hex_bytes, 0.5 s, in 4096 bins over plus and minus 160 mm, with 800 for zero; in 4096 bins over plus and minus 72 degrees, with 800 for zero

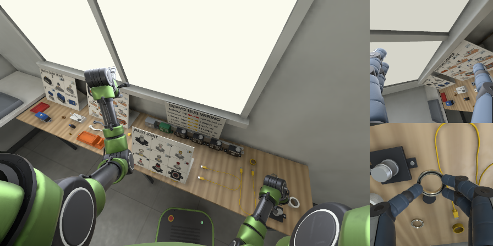R 468 916 125, -2 100 1, -90 -2 43, 28, tips 0 -22 145, 12 24 146, -12 23 146. L -371 498 631, -22 41 89, 10 91 -39, 126, tips 0 75 145, 12 -74 147, -12 -74 147. Base. Camera 1747, 0 81 59, 100 0 0

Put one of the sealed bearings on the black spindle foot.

8B746C8817FD7FA7F3E558008008008008008008008008008067FF801800800800000800800800800800800800800800800800800
